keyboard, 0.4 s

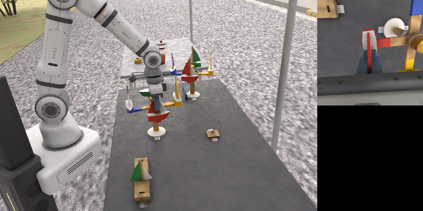R -53 534 1027, -1 100 7, -14 -7 99, 5. Base. Camera 737, -4 46 89, 100 9 0

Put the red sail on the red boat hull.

> d1 r4 q1 x4
